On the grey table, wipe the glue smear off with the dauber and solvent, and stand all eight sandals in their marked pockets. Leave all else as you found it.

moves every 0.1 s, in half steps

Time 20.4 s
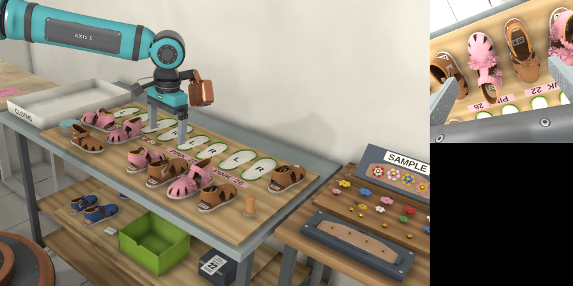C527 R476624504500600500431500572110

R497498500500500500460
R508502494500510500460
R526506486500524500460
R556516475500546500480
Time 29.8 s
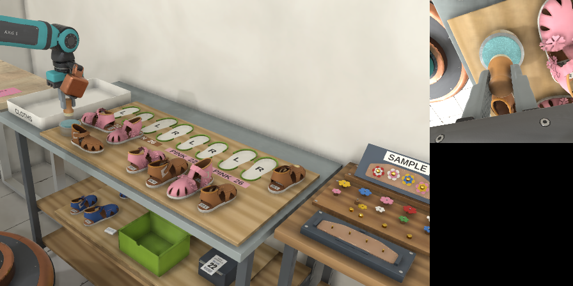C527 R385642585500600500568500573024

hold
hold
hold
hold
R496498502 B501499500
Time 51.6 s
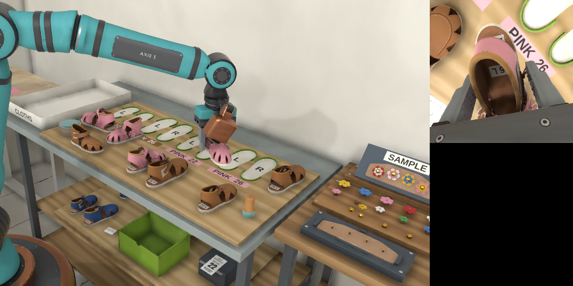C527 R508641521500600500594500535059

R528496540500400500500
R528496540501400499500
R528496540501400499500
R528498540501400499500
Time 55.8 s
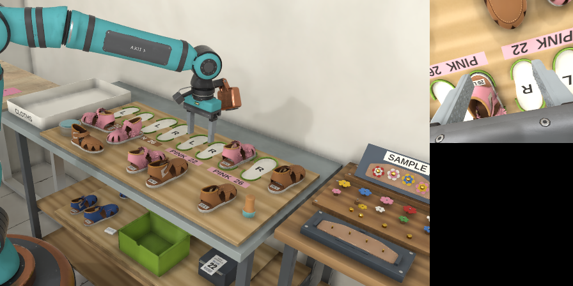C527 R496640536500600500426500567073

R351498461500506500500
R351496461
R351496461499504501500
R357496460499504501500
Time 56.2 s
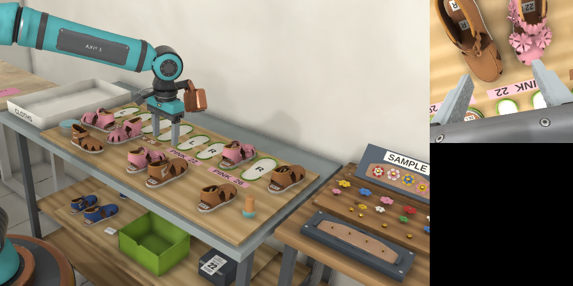C527 R469640529500600500428500569073

R368498463500506500500
R396498472
R423498480
R457498490
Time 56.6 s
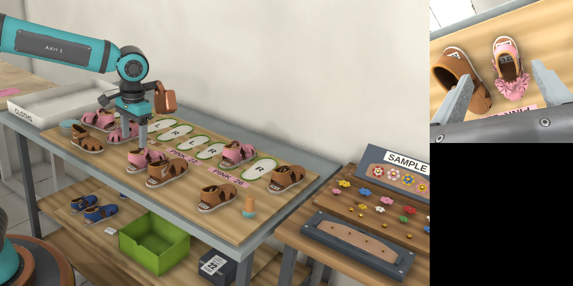C527 R449640523501600500430500571073

hold
R494498497
hold
hold
hold
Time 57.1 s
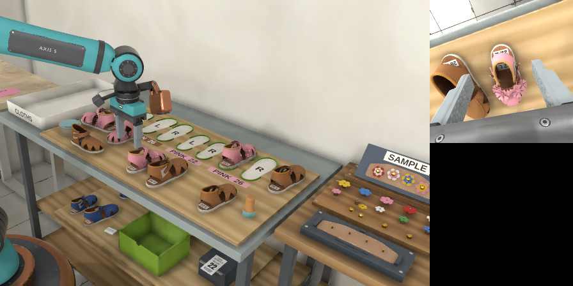C527 R447640523500600500430500571073

hold
R501498499
hold
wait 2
R505514507
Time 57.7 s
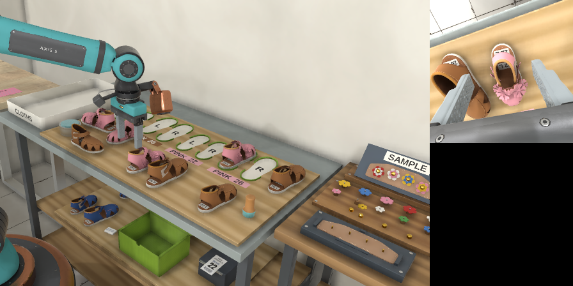C527 R447640523500600500430500571073

R513530515
R525554526500498500500
R531570531500496500500
R528582529
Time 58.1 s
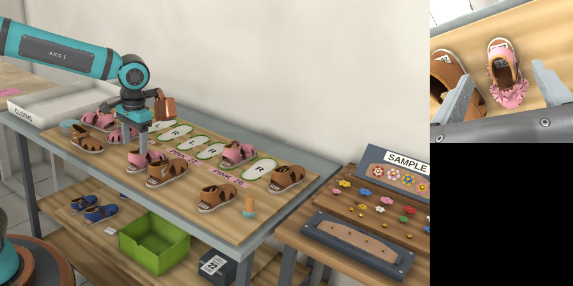C527 R451649527500600500429500570073

R522582520500498500500
R510570509
R503554506
R499532501
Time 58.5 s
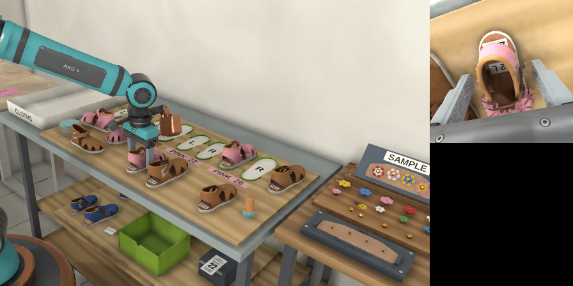C527 R454662529500600500428500570073

R497512500500500500495
hold
hold
hold
hold
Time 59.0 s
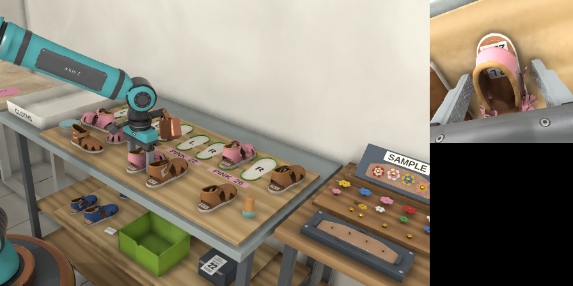C527 R454664529500600500428500570073

hold
R500498500500500500495
hold
R499498499500500500495
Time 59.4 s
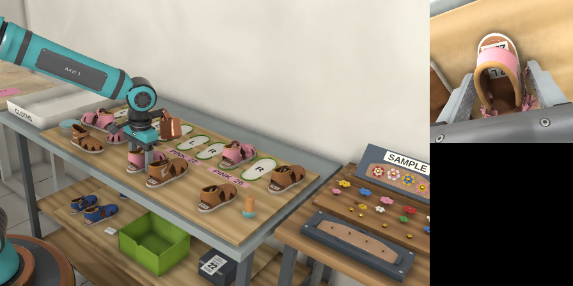C527 R454664530500600500428500570063

hold
R497494500501500499495
R497480500
R499458501500500500495
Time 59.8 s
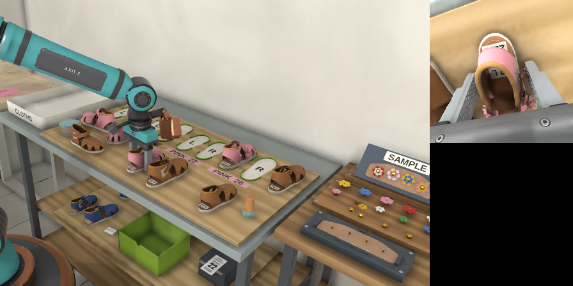C527 R454663530500600500428500570058

R505426507
R513402518500498500500
R534396543500496500495
R555410567
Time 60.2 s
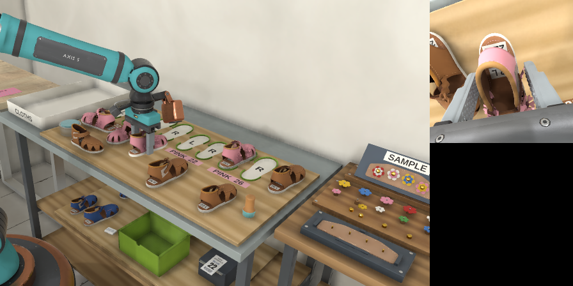C527 R457648533500600500428500569055

R576442592500496500505
R586470604500496500500
R591490611501494499505
R591498611501494499500
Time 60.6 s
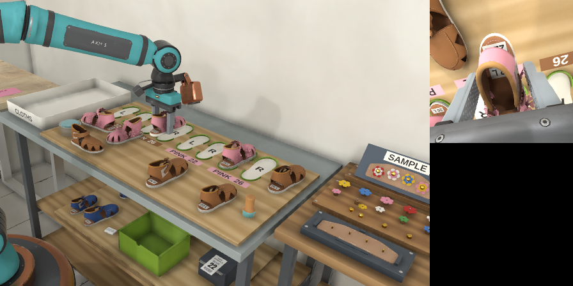C527 R471641550500600499426500567054

R589512610501494499500
R585528603503494500505
R567558584
R545580558
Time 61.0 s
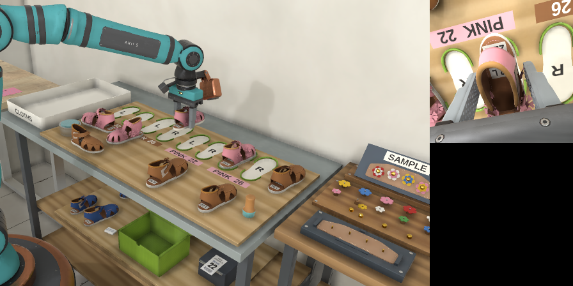C527 R485644567500600500424500564054

R521582530
R507566510
R500538500
hold
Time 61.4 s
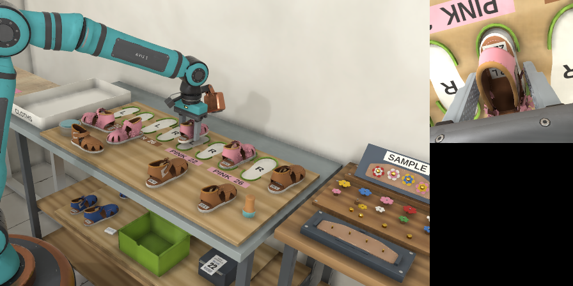C527 R490659572500600501423499564054

hold
hold
R497506500
R497514500
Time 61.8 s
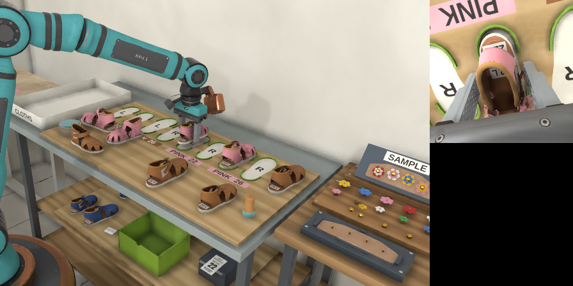C527 R490660572500600501423499564054

R499522499
R500522500
R499516499
R497508500
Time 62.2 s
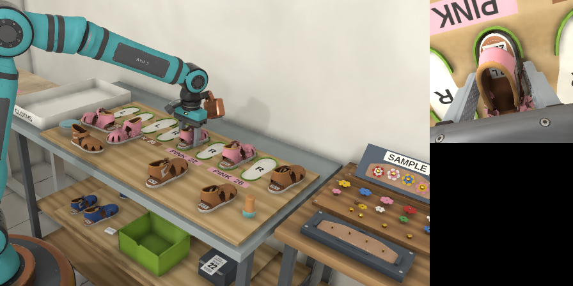C527 R490664572500600501423499564054

hold
R499498501499500499514
hold
hold
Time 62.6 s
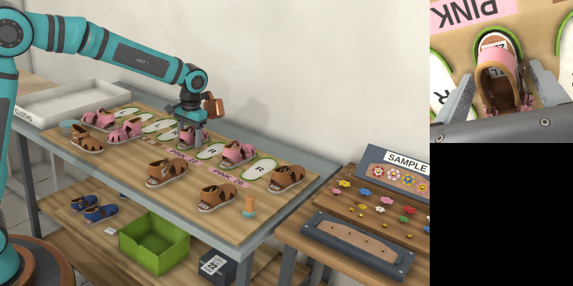C527 R490664572500600500423500564068

hold
R499494499
R499478499
R499454499
R497418497
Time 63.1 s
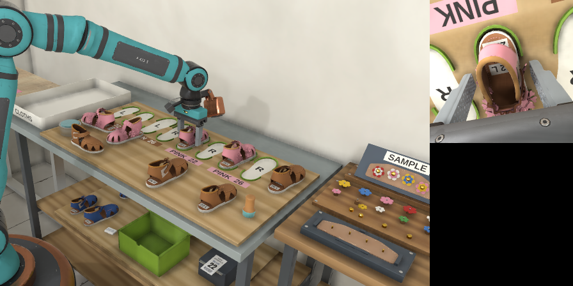C527 R490661572500600500423500564068

R497394492
R503390459
R508408420
R514444382500502500500
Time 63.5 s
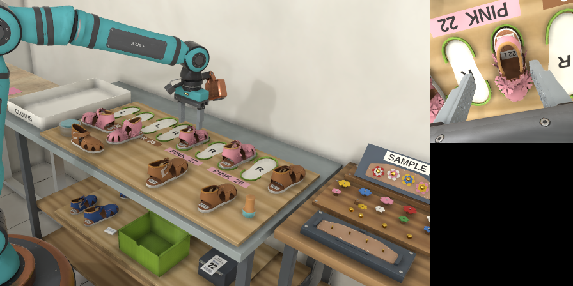C527 R491643566500600500423500564068

R516474362500504500500
R518494353
R518500351
R518498351499502501500
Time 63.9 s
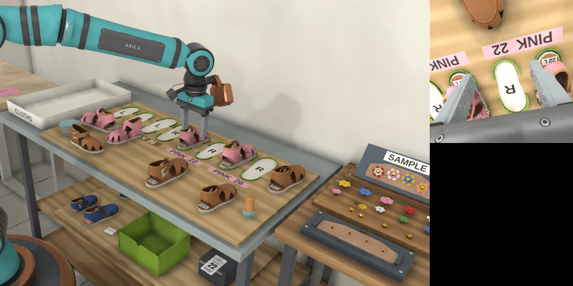C527 R494640541500600501424500566068

R518498351499504501500
R519498349
R519500349499504499500
R518498351
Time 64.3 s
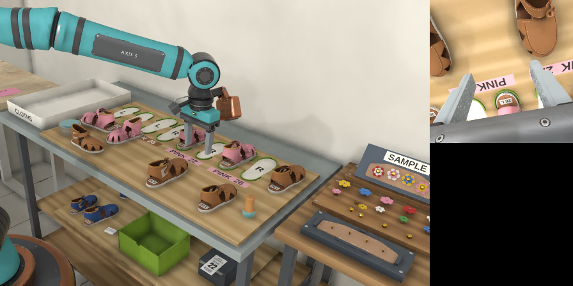C527 R498640514499600501426499567068

R518498351
R517498358497502500500
R516500368
R511500393497502500500
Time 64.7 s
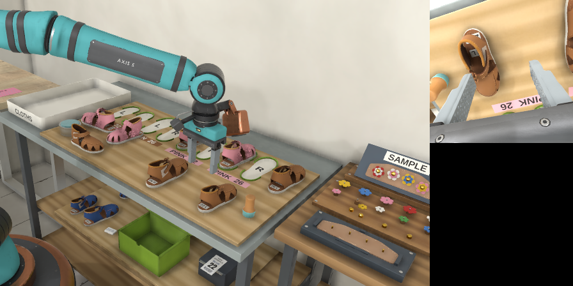C527 R501640489500600501427499568068

R508500423
R504498457
hold
hold
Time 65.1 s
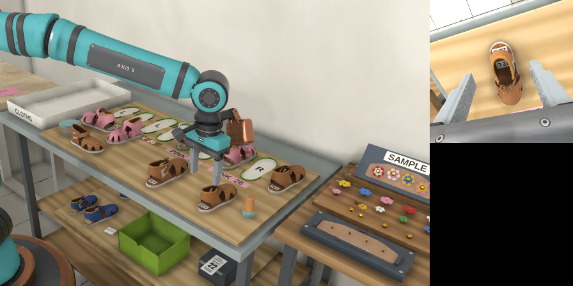C527 R502641479500600500427499569068

hold
hold
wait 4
R503512508
R512528517
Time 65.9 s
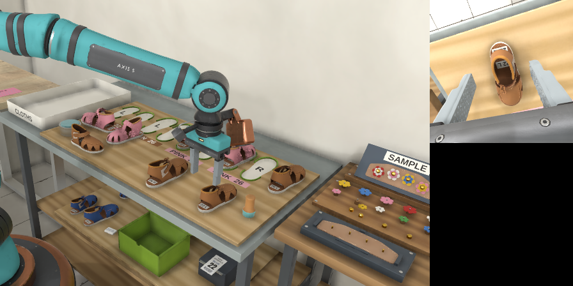C527 R503641479500600500427500569068

R524552527500498500500
R531568531500496500500
R528580529
R519580520
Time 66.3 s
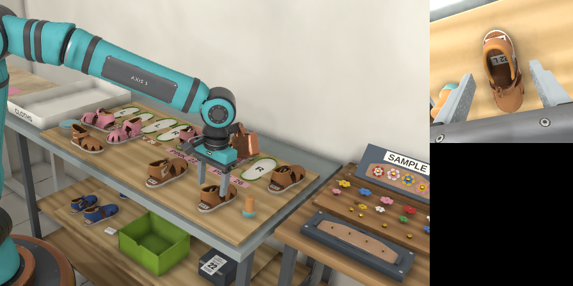C527 R508654484499600500426500567068

R508570512501498499500
R502554504
R499530501
R499512499499500499495
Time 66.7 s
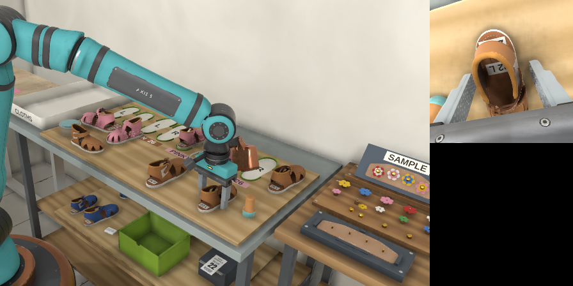C527 R509664485500600500425500567068

R497500500
R497498500500500500495
hold
R499498499500500500495
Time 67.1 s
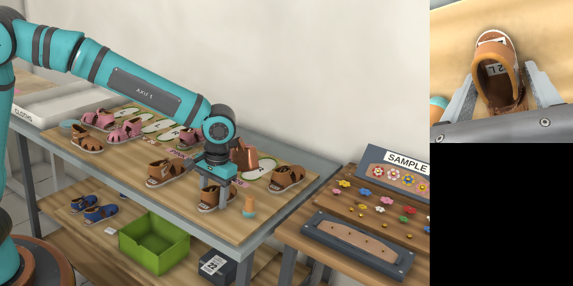C527 R509664485500600500425500567053

R497496500
R497496500500500500495
hold
R497496500501500499495
